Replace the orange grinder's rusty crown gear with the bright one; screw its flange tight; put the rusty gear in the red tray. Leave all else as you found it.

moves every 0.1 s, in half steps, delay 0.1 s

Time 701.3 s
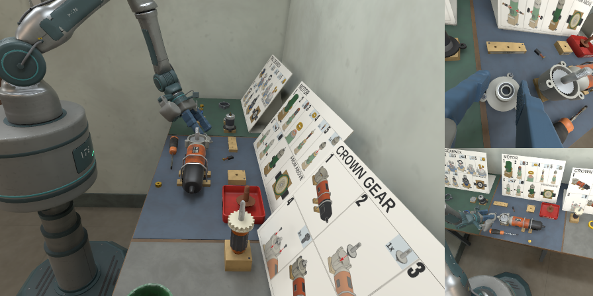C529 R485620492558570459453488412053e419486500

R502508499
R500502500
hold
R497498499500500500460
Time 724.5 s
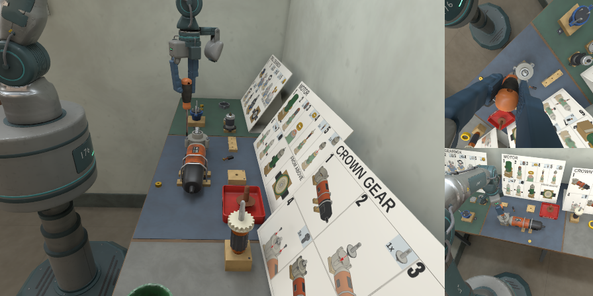C529 R475569468501600499570500571031e394455460

R480498503500378503500
R478496499498378501500
R480496497500378500500
R483498492500378502500
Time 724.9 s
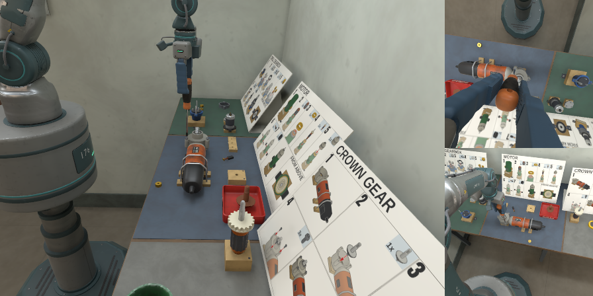C529 R472569468501600499501501600031e392454460

R485498488500378502500
R488498486499378502500
R491496483500378500500
R494496483500378500500
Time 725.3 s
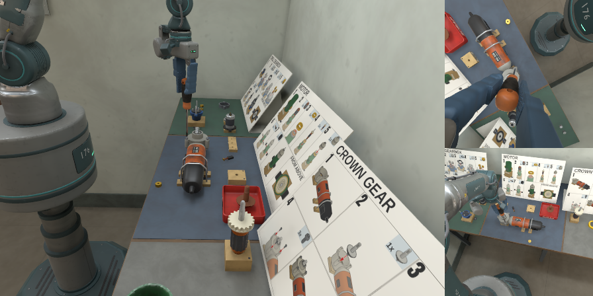C529 R470569466501600499417501556031e389453458

R498496482500378500500
R502498482500380500500
R504498485500388500500
R502498492498426500500
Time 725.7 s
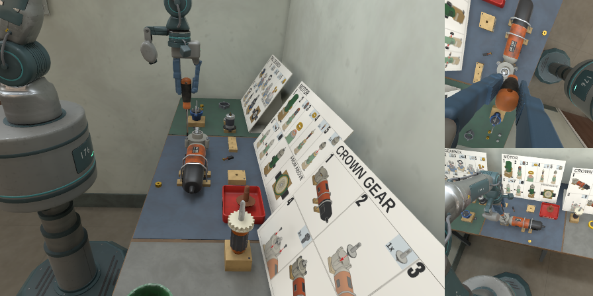C529 R470569462501600500403501475031e390453457

hold
hold
R498496499501500498500
R498496499501498498500
